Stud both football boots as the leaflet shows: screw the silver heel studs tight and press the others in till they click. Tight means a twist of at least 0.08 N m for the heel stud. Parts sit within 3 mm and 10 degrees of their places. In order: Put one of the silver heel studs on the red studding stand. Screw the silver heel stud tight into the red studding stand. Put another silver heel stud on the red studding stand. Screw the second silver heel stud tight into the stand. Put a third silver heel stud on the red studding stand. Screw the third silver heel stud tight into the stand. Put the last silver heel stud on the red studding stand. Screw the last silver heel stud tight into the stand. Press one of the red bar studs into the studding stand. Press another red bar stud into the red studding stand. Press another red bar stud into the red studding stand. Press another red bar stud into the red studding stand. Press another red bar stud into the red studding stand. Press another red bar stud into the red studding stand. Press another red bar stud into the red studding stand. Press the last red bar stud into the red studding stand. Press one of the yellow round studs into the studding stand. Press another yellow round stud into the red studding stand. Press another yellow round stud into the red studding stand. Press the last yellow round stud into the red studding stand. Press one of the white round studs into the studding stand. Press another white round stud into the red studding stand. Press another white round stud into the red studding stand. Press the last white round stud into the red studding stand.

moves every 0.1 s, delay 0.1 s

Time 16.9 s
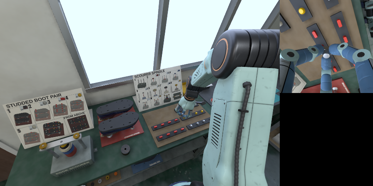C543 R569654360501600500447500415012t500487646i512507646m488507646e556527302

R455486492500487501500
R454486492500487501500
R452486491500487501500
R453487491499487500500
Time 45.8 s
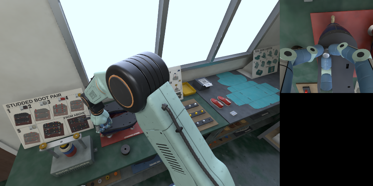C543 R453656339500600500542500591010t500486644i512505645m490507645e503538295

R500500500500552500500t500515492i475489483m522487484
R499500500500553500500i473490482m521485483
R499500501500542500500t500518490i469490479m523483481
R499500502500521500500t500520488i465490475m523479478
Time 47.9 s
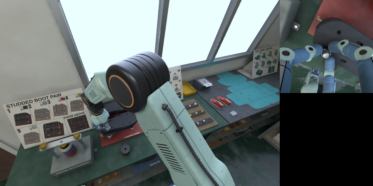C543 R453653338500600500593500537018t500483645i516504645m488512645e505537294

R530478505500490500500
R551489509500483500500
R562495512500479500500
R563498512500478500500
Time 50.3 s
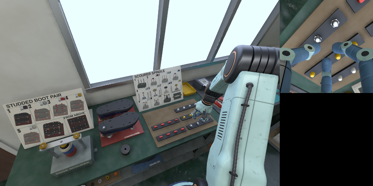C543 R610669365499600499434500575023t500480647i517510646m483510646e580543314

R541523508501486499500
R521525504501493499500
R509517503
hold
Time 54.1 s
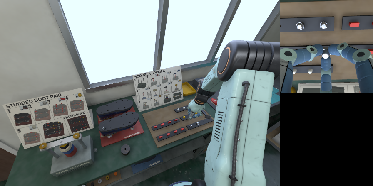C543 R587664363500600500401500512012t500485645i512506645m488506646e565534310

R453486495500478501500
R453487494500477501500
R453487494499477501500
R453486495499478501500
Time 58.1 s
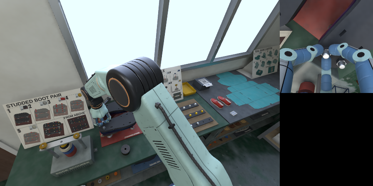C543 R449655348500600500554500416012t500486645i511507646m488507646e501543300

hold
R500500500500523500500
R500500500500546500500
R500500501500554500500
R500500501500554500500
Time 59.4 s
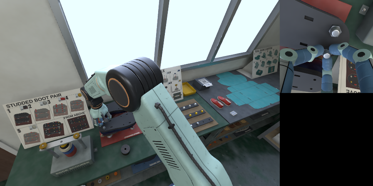C543 R449655348500600500400500507012t500486645i512507646m489508645e501543299

R501500501500554500500
R501500501500555500500i488497494
R501500501500554500500
R501500501500554500500
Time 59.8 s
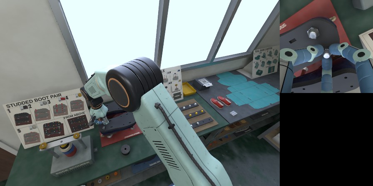C543 R449655348500600500438500578012t500486645i512507646m489508645e501543299

R501500501500554500500
R501500501500555500500
R501500501500555500500
R501500501500554500500
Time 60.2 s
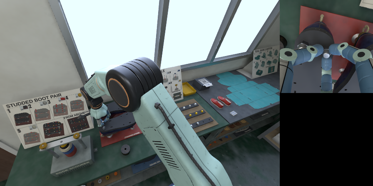C543 R449655348500600500515500599012t500485645i512506646m488507645e501543299

R501500500500555500500
R501500500500554500500
R501500500500554500500
R501500500500555500500
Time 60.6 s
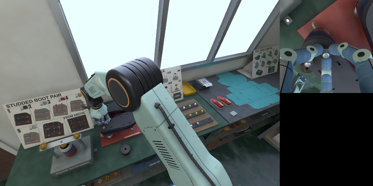C543 R449655348500600500583500556012t500485645i512506646m488507645e501543299

R501500500500555500500
R500500500500555500500
R500500500500555500500
R500500500500550500500
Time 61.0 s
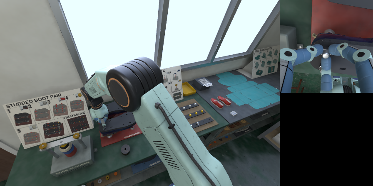C543 R449655348500600500597500477012t500485645i512506645m488507645e501543299

R500500501500532500500
hold
hold
R500500500500500500500
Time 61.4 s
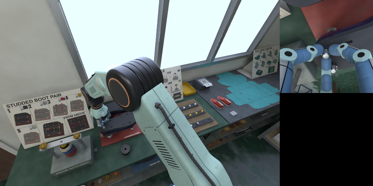C543 R449655348500600500587500451013t500485645i512507646m487507646e501543300

hold
Rt500504499i492497497m508496496
Rt500501500i497499499m503499499
Rt500499500i501501500m499501500
Rt500497500i503502500m497501500
Rt500496500i503502500m497502500
hold
Ri503502500m498502500
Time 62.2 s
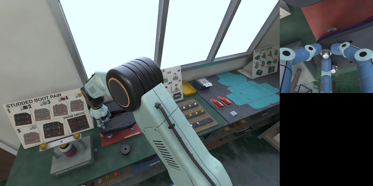C543 R449655348500600500587500451020t500482646i515509646m484509646e501543299

Rt500498500i503502500m498501500
R500499500500496500500t500498501i503502501
R500497500500477500500t500498501m498501501
R500495500500457500500
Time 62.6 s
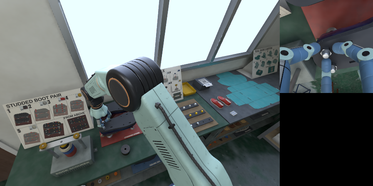C543 R449655348500600500593500464026t500479646i518511647m482510646e502543299

R500497500500448500500t500499500i501500500
R500499500500445500500
R500500500500445500500
R500500500500445500500
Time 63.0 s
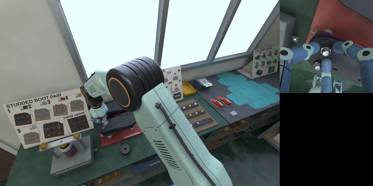C543 R449654348500600500590500543027t500478646i518511647m481511647e502543299

R500500500500444500500
R500500500500445501500
R500500500500445501500
R500500500501445500500
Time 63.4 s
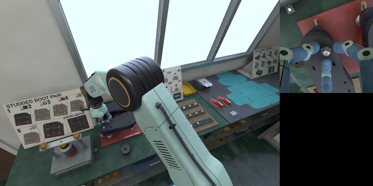C543 R449654348500600500518500598027t500478646i519511647m481511647e502542299

R500500500501445500500
R500500500500446500500
R500500501500445500500
R500500501500445500500
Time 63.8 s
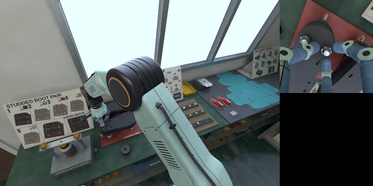C543 R449654348500600500448500585027t500478646i519511647m481511647e502542299

R500500500500446500500
R500500500500445500500
R500500500500444500500
R500500500500445500500
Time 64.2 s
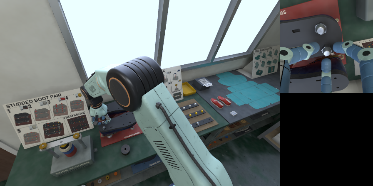C543 R449654348500600500402500518027t500478646i519511647m481511647e502543299

R500500500500446500500
R500500500501446500500
R500500500501445500500
R500500499500444500500
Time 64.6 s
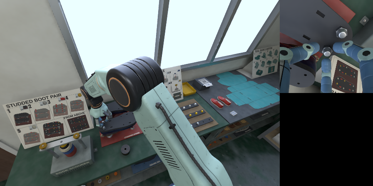C543 R449654348500600500420500440027t500478646i519511647m481511647e502542299

R500500500500445500500
R500500500500446500500
R500500500500445500500
R500500500500446500500
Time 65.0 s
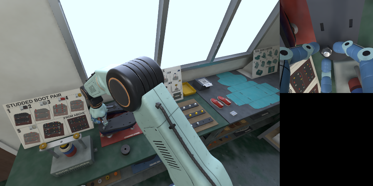C543 R449654348500600500491500400027t500478646i519511647m481511647e502543299

R500502500500445501500
R500503500500448501500
R500502500501469500500
R500501500501489500500
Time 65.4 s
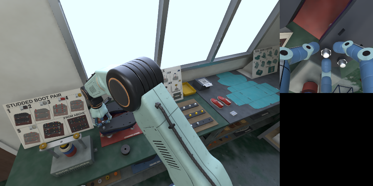C543 R449655348500600500556500417027t500478646i519511647m481511647e501543299

hold
hold
Rt500504500i495497500m505497500
hold
Rt500504500m505497500
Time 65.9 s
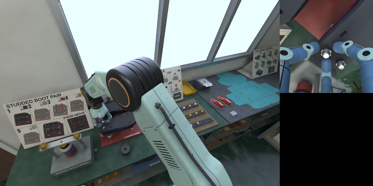C543 R449655348500600500557500418023t500480646i517510647m483510647e501543299

Rt500504501i495497500m505497500
Rt500504500i495497500m501500499
Rt500505500i499500500
Rt500504498i494496496m508495496
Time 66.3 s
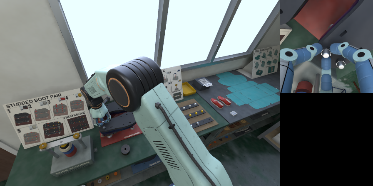C543 R449655348500600500557500418016t500485647i513508648m485509647e501543299

Rt500508496i489493493m514492493
R500500500500504500500t500508495i487493493m515491493
R500500500500522500500i488494493
R500500500500541500500m513492493
R500500500499549500500t500509496i487494493m514491493
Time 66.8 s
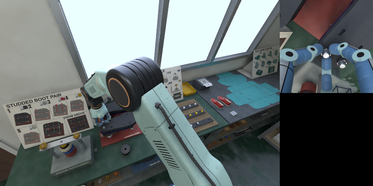C543 R449655348500600500537500407014t500485646i512507646m487508647e501543299

R499500501499551500500t500510495i486493492m515490491
R499500501500551500500t500512494i484492491m517489490
R500500501500552500500i483492490
R500500501500551500500
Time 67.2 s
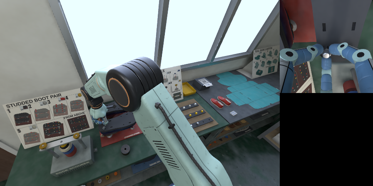C543 R449655348500600500462500408013t500486646i512507646m487507647e501543300

R500500501500551499500i484491490
R500500501500550500500
R500500501500552500500t500510495i484489490m518491490
R500500501499552500500
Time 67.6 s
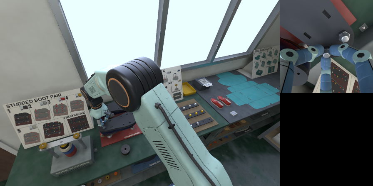C543 R449655348500600500408500461012t500487645i511508646m487506647e501543299

R500500501499550500500
R500500501500551500500
R500500501500552500500m517493490
R500500501500552500500
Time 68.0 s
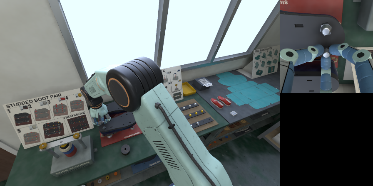C543 R449655348500600500407500537012t500487645i512507646m488506647e501543299

R501500501500551500500
R500500500500551500500
R500500500500551500500
R500500501500551500500
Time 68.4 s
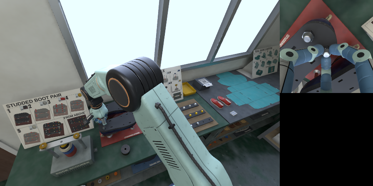C543 R449655348500600500459500591012t500486645i512507646m488506646e501543299

R500500501500552500500
R500500500500551500500
R500500500500551500500m518494491
R500500500500551500500
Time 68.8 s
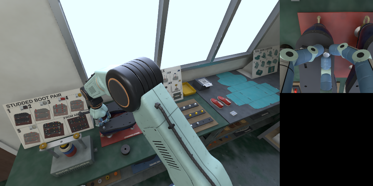C543 R449655348500600500536500593012t500486646i512507646m488506647e501543299

R500500500500551500500
R500500501500550500500
R500500501500551500500
R500500500500551500500
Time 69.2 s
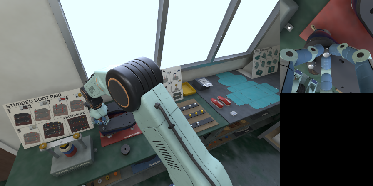C543 R449655348500600500591500541012t500486646i511507646m488507647e501543299

R500500500500550500500
R500500501500551500500t500510495i484489489m518494489
R500500501500547500500
R500500500500530500500
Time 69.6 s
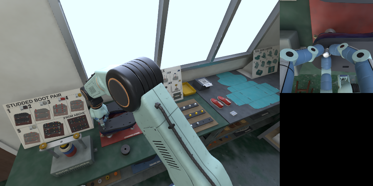C543 R449655348500600500594500466012t500486645i511507646m488507647e501543299

hold
Rt500508496i486490491m516495492
Rt500506497i489492493m513497494
Rt500505498i491493495m510497496
R500500501t500502499i497498498m503499498
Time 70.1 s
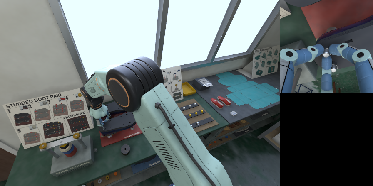C543 R449655348500600500587500450013t500486646i512507647m488508647e501543299

Rt500499500i501501500m499500500
Rt500497500i503502500m498501500
Rt500495500i504502500m496502500
Rt500493500i506503500m494503499
Rt500496501
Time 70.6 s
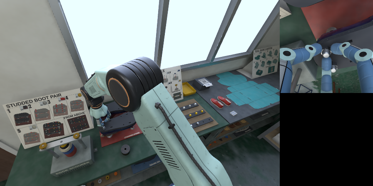C543 R449655348500600500587500450022t500481646i516509647m484510646e501543299

Rm497501500
R500500500500496500500
R500498500500477500500
R500497500500457500500
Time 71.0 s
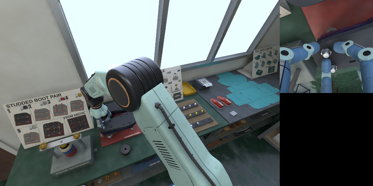C543 R449655348500600500593500464028t500479647i519511647m481511646e501543299

R500498500500447500500
R500499500500445500500
R500500500500446500500
R500500500500444500500
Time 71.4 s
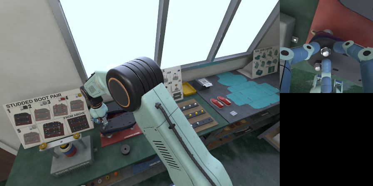C543 R449654348500600500590500543028t500479647i519511647m481511646e501543299

R500500500500445500500t500499500
R500500500500445501500
R500500500500445501500
R500500500500445500500
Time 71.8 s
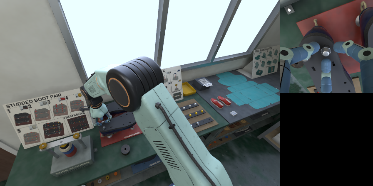C543 R449654348500600500529500596028t500478647i519511647m481511646e502543299

R500500500500445500500
R500500500500445500500
R500500500500445500500
R500500500500445500500
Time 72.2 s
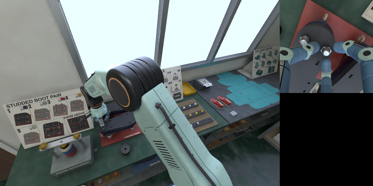C543 R449654348500600500448500585028t500478647i519511647m481511646e501543299

R500500500500445500500
R500500500500445500500
R500500500500445501500
R500500500500446501500
